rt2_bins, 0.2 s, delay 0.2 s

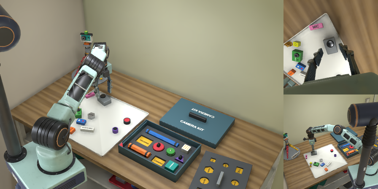R 549 436 74, 0 1 -100, 100 -2 0, 67. Base. Camera -359 -1008 1307, 51 62 -59, 77 -64 -1

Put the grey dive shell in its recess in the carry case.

0 128 128 119 128 128 128 131 128 128 128
